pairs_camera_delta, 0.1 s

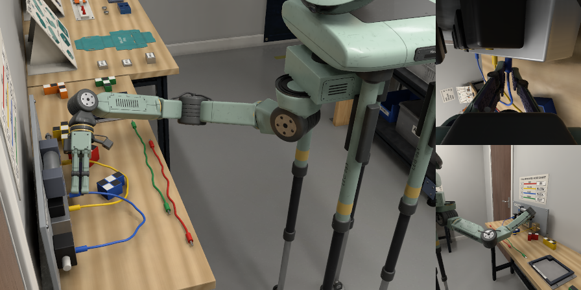R -369 116 1412, 5 95 -31, -22 31 92, 13. Base. Camera 973, 2 -82 -57

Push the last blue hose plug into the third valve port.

position x=-9 y=+2 z=-3 rotation rx=+0.0 ry=+0.3 rz=+0.4 grip=-13 | base forward=+0 left=+0 turn_left=+0.0
